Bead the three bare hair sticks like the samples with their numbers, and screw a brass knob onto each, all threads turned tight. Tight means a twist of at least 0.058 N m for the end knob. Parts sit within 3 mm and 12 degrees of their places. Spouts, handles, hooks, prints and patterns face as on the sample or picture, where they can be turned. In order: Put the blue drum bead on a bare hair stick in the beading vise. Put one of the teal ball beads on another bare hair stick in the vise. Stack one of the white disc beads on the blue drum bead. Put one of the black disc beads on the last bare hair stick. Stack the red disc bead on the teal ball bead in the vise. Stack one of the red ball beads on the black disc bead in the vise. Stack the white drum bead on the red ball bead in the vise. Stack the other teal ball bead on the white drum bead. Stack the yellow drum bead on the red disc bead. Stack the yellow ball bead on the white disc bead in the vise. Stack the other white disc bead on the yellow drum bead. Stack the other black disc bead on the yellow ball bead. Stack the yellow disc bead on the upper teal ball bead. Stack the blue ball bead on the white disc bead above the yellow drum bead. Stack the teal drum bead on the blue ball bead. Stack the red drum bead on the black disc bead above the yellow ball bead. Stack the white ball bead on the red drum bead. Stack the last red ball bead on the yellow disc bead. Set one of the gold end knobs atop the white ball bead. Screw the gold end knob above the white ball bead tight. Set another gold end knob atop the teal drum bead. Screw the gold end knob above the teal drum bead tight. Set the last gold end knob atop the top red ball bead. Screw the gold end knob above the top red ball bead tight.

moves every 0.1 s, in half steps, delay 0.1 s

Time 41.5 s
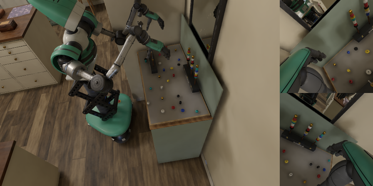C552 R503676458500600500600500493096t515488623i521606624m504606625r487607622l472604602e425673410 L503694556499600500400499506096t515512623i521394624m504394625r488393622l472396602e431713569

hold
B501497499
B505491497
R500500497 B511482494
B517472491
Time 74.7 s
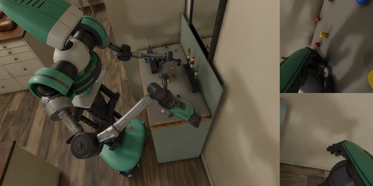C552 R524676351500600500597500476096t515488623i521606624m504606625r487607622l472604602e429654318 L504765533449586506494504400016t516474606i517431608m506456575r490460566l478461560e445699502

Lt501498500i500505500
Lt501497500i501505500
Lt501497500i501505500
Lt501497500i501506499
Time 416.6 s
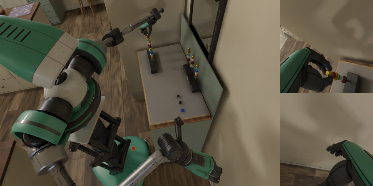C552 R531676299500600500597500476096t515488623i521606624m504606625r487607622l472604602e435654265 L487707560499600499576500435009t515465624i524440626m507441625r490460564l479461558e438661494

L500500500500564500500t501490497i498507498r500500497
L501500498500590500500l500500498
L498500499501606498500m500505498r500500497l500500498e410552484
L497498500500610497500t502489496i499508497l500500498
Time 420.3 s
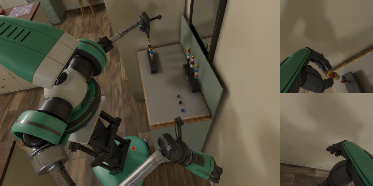C552 R531676299500600500597500476096t515488623i521606624m504606625r487607622l472604602e435654265 L488708560500600500527500404019t514470624i524436626m506436625r490459563l478461556e421670493

L499494502500432503500r500500502l500500502
L499496502499452502500e554462500
L497496500500458500500l500500502
L497498500500458500500e552466493
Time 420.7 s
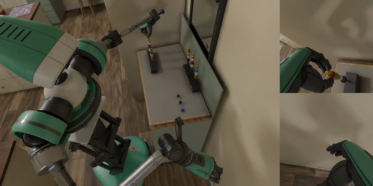C552 R531676299500600500597500476096t515488623i521606624m504606625r487607622l472604602e435654265 L488707560499600500574501433019t515470624i524436625m507436625r490460565l478461558e437662494

L500498500500464500500l501500501
L499496502500480500500
L501500498
hold
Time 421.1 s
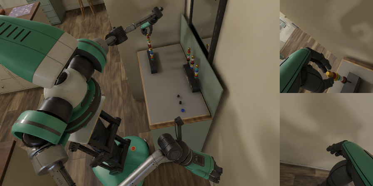C552 R531676299500600500597500476096t515488623i521606624m504606625r487607622l472604602e435654265 L487707560499600500588501453019t515470624i524436625m507436625r490460566l479461559e446657492

hold
Lt500496500i500503500m500505500
L500500500500502500500t500495500i500504500
L500500500500504500500t500495500m500505500
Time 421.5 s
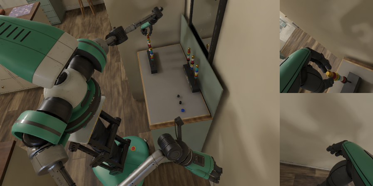C552 R531676299500600500597500476096t515488623i521606624m504606625r487607622l472604602e435654265 L487707560499600500588501453017t515469624i524437625m507437625r490460566l479461559e446657492

L500500500500508500500t499500500i500504500m500506500
L500500500500520500500t500497499i500501500m500502499
L501500498498534499500t500491497i499503499m499504498r500500499l500500499e455516515
L501500498498540499500t501485495i499505498m499505496r500500497l500500497e450528508
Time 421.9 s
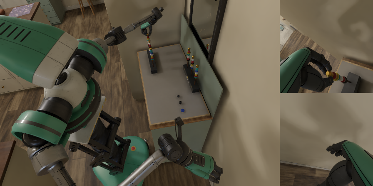C552 R531676299500600500597500476096t515488623i521606624m504606625r487607622l472604602e435654265 L487707560499600500584501446012t515467625i524440626m507441626r490460566l479461559e442657493

L500500500500542500500t501490497i499504498m499505497e455536502
L500498500500542500500t500491497i499505498r500500497e458538497
L500500500500562500500r500500497l501499498
L498500499500590500500l501499498
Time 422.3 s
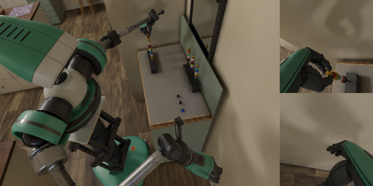C552 R531676299500600500597500476096t515488623i521606624m504606625r487607622l472604602e435654265 L487707560499600499564500423009t516465624i524439625m506441625r490460563l479460556e433664494

L497498500501606498500t501490497i499506498m500506498r500500497l501499498
L497498500501610498500t501489496r500500497l500500498
L497498500500612500500t501488496i499507498m500506497l500500498
L498498499500612500500r500499497l500500498
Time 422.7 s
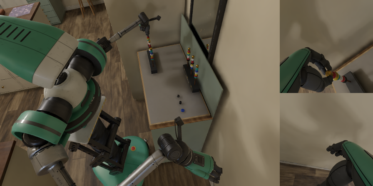C552 R531676299500600500597500476096t515488623i521606624m504606625r487607622l472604602e435654265 L487707560499600500497500400009t516465624i523440625m506442625r490460559l479459554e414673492

L498498499498610499500t500488496l500499498e461496497
L498498499498608499500
L500498500498606499500
L500500500498606499500t499489497r499499499
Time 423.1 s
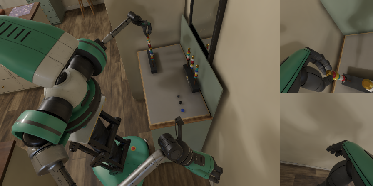C552 R531676299500600500597500476096t515488623i521606624m504606625r487607622l472604602e435654265 L486707561498600500426498433009t516464624i524439625m506441625r490459557l479459551e406673491

L500498500498600499500
L501498498497588497500
L501500498497578497500
L500498497498558499500
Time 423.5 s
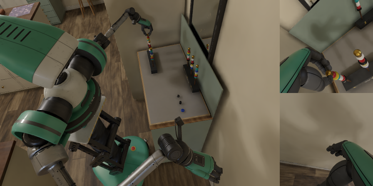C552 R531676299500600500597500476096t515488623i521606624m504606625r487607622l472604602e435654265 L487707561499600500400499499009t516464624i524439625m506441625r490458556l478458551e416665496

L498498499500530500500
hold
hold
hold
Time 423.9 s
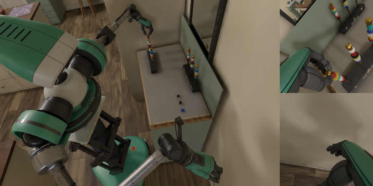C552 R531676299500600500597500476096t515488623i521606624m504606625r487607622l472604602e435654265 L487707561499600500403499526009t515464624i524440625m506441625r490458556l478458551e426658498

L500498497500498500500t500494498i499504499m500503499
L500498497500492500500t501500500i500501500m500501500
L500500497499466502500t500501500i500499500m500499500
L500500497499438502500t500501500i500498500m500498500
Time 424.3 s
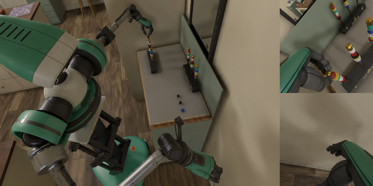C552 R531676300500600500597500476096t515488623i521606624m504606625r487607622l472604602e435654265 L487707561499600500403499523010t514465624i524440625m505441625r490458556l478458551e424659498

L497498497500422500500t500501500i500497500m500497500
L498498499501410498500t501502500i500497500
L500500497501398498500i500499500m500499499
L503500497500392500500e472538477
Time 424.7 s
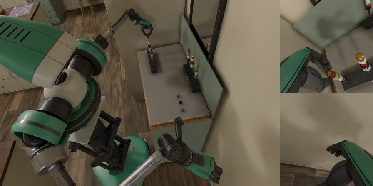C552 R531676299500600500597500476096t515488623i521606624m504606625r487607622l472604602e435654265 L486707561498600500405498470015t514467624i524437625m506437625r490458556l478458551e410670493

L504498498500388500500t500501500i500501500r500500501
L503498500500388500500
L503498500500388500500
L503500500502386501500
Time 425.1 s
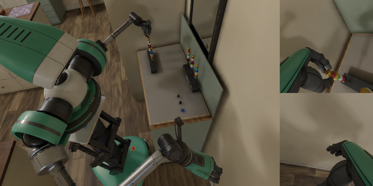C552 R531676299500600500597500476096t515488623i521606624m504606625r487607622l472604602e435655265 L487707560499600499455499411017t515468624i524437625m506437624r490458557l478458551e408676490

L504500501500386503500
L504498501499386502500
L502498501499390502500t500501500r500500502l500501501e599448511
L499496502500412503500m500500501l500500503
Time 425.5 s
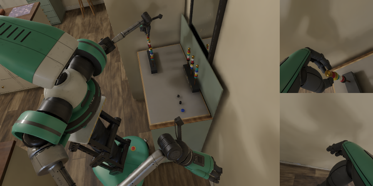C552 R531676299500600500597500476096t515488623i521606624m504606625r487607622l472604602e435655265 L488708560500600499536499407017t515469624i524437625m506437624r490458557l478458551e425672492

L496494502500436503500l500500503
L497496500500448500500r500500503l500500503
L500498500500450500500i500499500m501500500r500499504l500500503
L500498500500462500500t500501500m501499500l501502504e552462493
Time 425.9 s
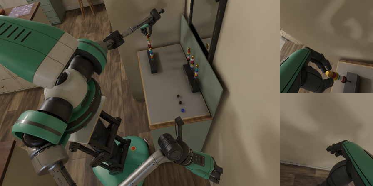C552 R531676299500600500597500476096t515488623i521606624m504606625r487607622l472604602e435655265 L488707560499600500579501438018t515470624i524437625m506437625r490458559l478459554e440663492

L500498500500482500500r500500502
L499498502r500500502l501501503
hold
Lr500501501l500500501
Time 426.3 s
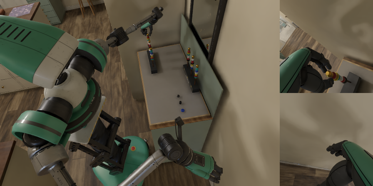C552 R531676299500600500597500476096t515488623i521606624m504606625r487607622l472604602e435654265 L487707561499600500588501453019t515470624i524436625m506436625r490458563l479461558e447658491

Lt500494500i500505500m500505500r500502502
hold
L501500498500502500500i500505500m500505500
L501500498500504500500t500500499i500505500m500506500
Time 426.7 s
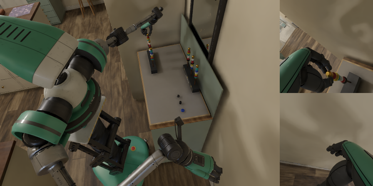C552 R531676299500600500597500476096t515488623i521606624m504606625r487607622l472604602e435654265 L487707561499600500588501453013t515467625i524439625m507439626r490460566l478461559e447658491

L501500498500516500500t501495498i499502499m500503498
L501502498498534499500t501489497i499505498m499505497r500500497l501500498e457530509
L501502498498546499500t501484495i498506497m499506496e446546503
L498500499500552500500t501488496r500500497l501500497e447550499
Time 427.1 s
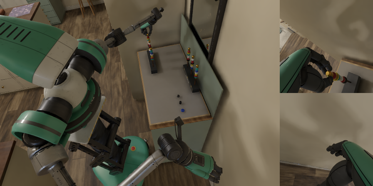C552 R531676299500600500597500476096t515488623i521606624m504606625r487607622l472604602e435654265 L488707560499600500581501442010t515465624i524440626m506441625r490460565l479461559e442661493

L498500499500560500500t501488496i498508497r500500497
L498500499500580500500l501500498
L498500499500600500500r500500497l500500498
L497498500500610500500r500500497l500500498e413546484
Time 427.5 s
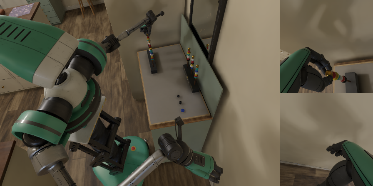C552 R531676299500600500597500476096t515488623i521606624m504606625r487607622l472604602e435654265 L487707560499600499546500411009t515464624i523440625m506441625r490460561l479461556e428671492

L497498500500612500500
L497500500501612498500t500488496r500499497l500499498
L498500499500612497500
L498498499498612499500
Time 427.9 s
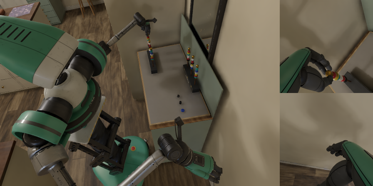C552 R531676299500600500597500476096t515488623i521606624m504606625r487607622l472604602e435655265 L487707561498600500467499406009t516464624i523440625m506441625r490460559l479460553e412678489

L497500500498612499500r500499499l500499499
L499500502498610499500
L500498500498606499500
L500500500498594499500t499488496r499499499l500499499
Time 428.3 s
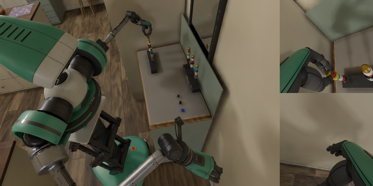C552 R531676299500600500597500476096t515488623i521606624m504606625r487607622l472604602e435654265 L487707561498600500408498460009t515464624i523440625m506441625r490459557l478459552e411674491

L501500498498582499500
L498498499498568499500
L498498499500538500500
L498498499500512500500t501489497i499507498r500499500
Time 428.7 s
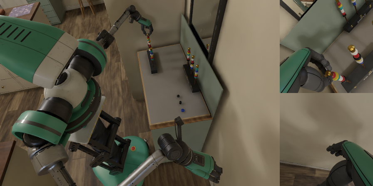C552 R531676299500600500597500476096t515488623i521606624m504606625r487607622l472604602e435654265 L487707561499600500402499520009t514464624i523440625m506441625r490458556l478458551e424661497

Lt501491497m500506498
Lt501490497
Lt500493498i499504499m500504499
Lt500498500i500501500m500501500
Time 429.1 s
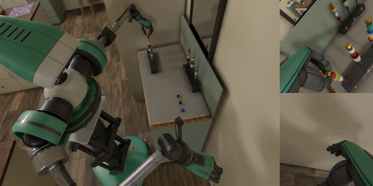C552 R531676299500600500597500476096t515488623i521606624m504606625r487607622l472604602e435655265 L487707561499600500403499525009t514464624i524440625m506441625r490457556l478458551e426659497

L500500497500488500500t500501500i500499500m500499500
L500502497502460501500t500501500i500499500
L498500499500434500500t500502499i500498499m500498499
L498498499500418500500t501502500i500497500m500497500e426556477
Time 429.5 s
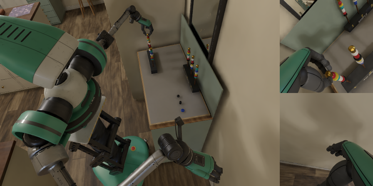C552 R531676299500600500597500476096t515488623i521606624m504606625r487607622l472604602e435654265 L487708561498600500400498506013t513467624i524439625m506439626r490457556l478458551e422664496

L500498497500404500500
L500500497500394500500t500501500m500499500
L503500497501390498500t500501500r500501500
L504498498501388498500
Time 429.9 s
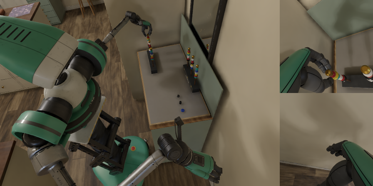C552 R531676299500600500597500476096t515488623i521606624m504606625r487607622l472604602e435655265 L486707561498600500421498439017t514468624i524436625m506437625r490457556l478458551e408674491

L503498500500386500500
L504498501500386500500
L504498501500386500500
L503500500500388500500r500501502l500501501e584470514
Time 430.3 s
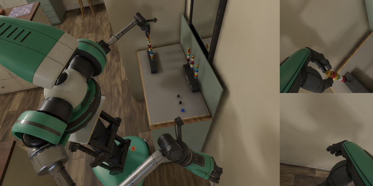C552 R531676299500600500597500476096t515488623i521606624m504606625r487607622l472604602e435655265 L487707560499600500491500400018t514469624i524436625m506437625r490458556l478458551e413676490

L503500500499388502500t501501500r500503503l501503503
L500496503499396502500r500501506l500501504
L499496502500420503500l501501503e577452506
L500496500500444503500r500500503e553452504
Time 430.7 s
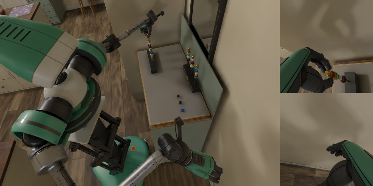C552 R531676299500600500597500476096t515488623i521606624m504606625r487607622l472604602e435654265 L488708560500600500563500422018t515470624i524436625m506437625r490460561l478460554e432669492

L499498502499454502500r500500502l500500502e550452502
L499498502498454499500m501500500r500500502l500500502e552452496
L497498500500462500500r500500502
Lr500500502l500500502
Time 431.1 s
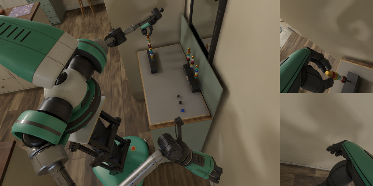C552 R531676299500600500597500476096t515488623i521606624m504606625r487607622l472604602e435654265 L488707560499600500586501449019t515470624i524436625m506437625r490460564l478460557e443659493

L501498498500496500500r500500502
L500500500
Ll501500501
Lt500496500i500505500m500505500l501501501
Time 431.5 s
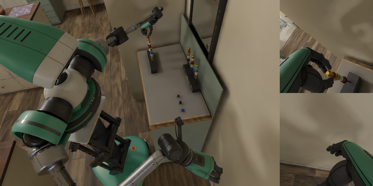C552 R531676299500600500597500476096t515488623i521606624m504606625r487607622l472604602e435654265 L487707560499600500588501453019t515470624i524436625m507437625r490460566l478460558e447658492

L500500500500502500500l501501501
L500500500500504500500t500496500i500506500m500505500
L500500500500504500500t500501500i500501500m500501500
L501500498500512500500t501494498i499504498m499503498r500500499
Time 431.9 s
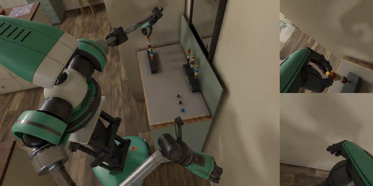C552 R531676299500600500597500476096t515488623i521606624m504606625r487607622l472604602e435654265 L487707561499600500587501451012t515467624i524440626m507441626r490460566l479461559e446658492

L501500498498528499500t502487496i499506497m499506497r500500497l500500498
L501500498498542499500t502482494i498510496m499509496l501500497e447530511
L500498500500546500500t501484495r500500497e450542501
L498498499500546500500i498510497r500500497l501499497
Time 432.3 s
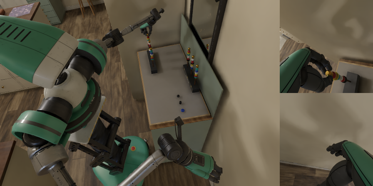C552 R531676299500600500597500476096t515488623i521606624m504606625r487607622l472604602e435654265 L488707560499600499574500433009t516464624i524440625m506442625r490460563l479461557e439661494

L500500500500562500500r500500497
L501500498500588500500r500500497l500500498
L498500499501606498500r500500497l500500498e409554486
L497500500500612497500
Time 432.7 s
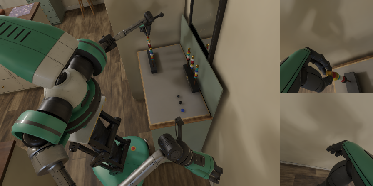C552 R531676299500600500597500476096t515488623i521606624m504606625r487607622l472604602e435654265 L487707560498600499530500404008t515464624i524440625m506442625r490460560l479460554e425669493

L497500500500612500500r500499498l500499498
L498500499500612500500
L498500499498612499500
L498500499498610499500r500499499l500499499
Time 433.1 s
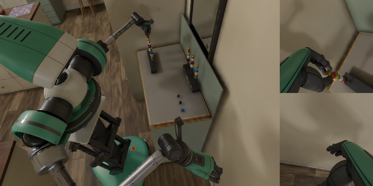C552 R531676299500600500597500476096t515488623i521606624m504606625r487607622l472604602e435654265 L487707561498600500450499414008t515464624i524440625m506442625r490459558l479460552e410676490

L498500499498610499500
L498500499498612499500
L498500499498604499500t500486494r499499499l500499499
L500500500498588499500
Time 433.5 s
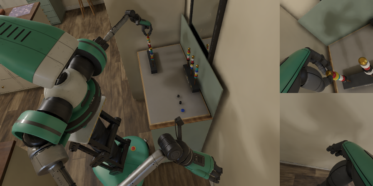C552 R531676299500600500597500476096t515488623i521606624m504606625r487607622l472604602e435654265 L487707561498600500403498477008t515464624i524440626m506442625r490459557l478459551e411672493

L501500498498578499500
L500498497498556499500
L497498497497526500500
hold
